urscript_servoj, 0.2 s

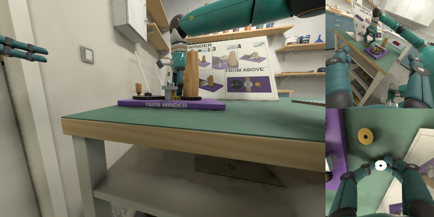R joints 126 39 -77 67 -82 95 -126, 606 -39 18, 0 -1 -100, 100 3 0, 18, tips 0 -18 145, 12 17 146, -12 18 146. L joints 28 53 48 114 -48 82 -110, 407 315 156, 33 -94 -7, -88 -33 33, 126, tips 0 75 145, 12 -74 147, -12 -74 147. Torso joints 337. Base. Camera 182 4 44, 98 4 -18, 4 -100 0
servoj([2.2048, 0.6787, -1.3451, 1.1627, -1.4285, 1.6553, -2.1986]) # right
rq_move(219) # right
set_thumb([0.000, -0.018, 0.145]) # right
set_index([0.012, 0.017, 0.146]) # right
set_middle([-0.012, 0.018, 0.146]) # right
servoj([0.4940, 0.9236, 0.8462, 1.9887, -0.8457, 1.4332, -1.9246]) # left
rq_move(0) # left
set_thumb([0.000, 0.075, 0.145]) # left
set_index([0.012, -0.074, 0.147]) # left
set_middle([-0.012, -0.074, 0.147]) # left
set_torso([0.337])
set_base([0.000, 0.000, 0.0000])

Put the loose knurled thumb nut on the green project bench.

rq_move(249) # right
set_thumb([0.000, -0.016, 0.144]) # right
set_index([0.012, 0.015, 0.145]) # right
set_middle([-0.012, 0.016, 0.145]) # right
